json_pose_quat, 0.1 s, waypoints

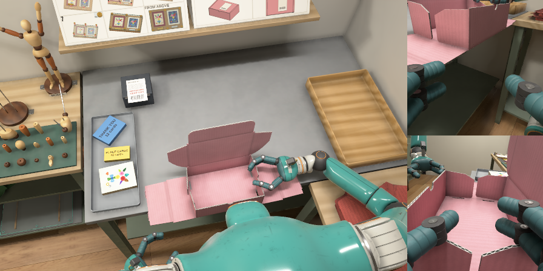R 355 -106 863, -1 100 -6, 99 2 15, 36, tips 0 -25 144, 12 30 146, -12 28 146. L 195 227 806, 50 -85 -14, -86 -51 1, 59, tips 0 39 145, 12 -37 146, -12 -37 146. Base. Camera -94 170 1944, 51 -11 -85, -20 -98 1
{"right": {"position": [0.355, -0.106, 0.863], "rotation": [0.450, -0.470, -0.556, -0.518], "gripper": 0.036, "thumb": [0.000, -0.025, 0.144], "index": [0.012, 0.030, 0.146], "middle": [-0.012, 0.028, 0.146]}, "left": {"position": [0.195, 0.227, 0.806], "rotation": [0.328, 0.658, -0.373, 0.567], "gripper": 0.059, "thumb": [0.000, 0.039, 0.145], "index": [0.012, -0.037, 0.146], "middle": [-0.012, -0.037, 0.146]}, "base": [0.000, 0.000, 0.000]}

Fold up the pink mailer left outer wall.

{"right": {"position": [0.353, -0.107, 0.856], "rotation": [0.445, -0.471, -0.559, -0.517], "gripper": 0.044, "thumb": [0.000, -0.032, 0.145], "index": [0.012, 0.029, 0.147], "middle": [-0.012, 0.029, 0.146]}, "left": {"position": [0.194, 0.226, 0.791]}}
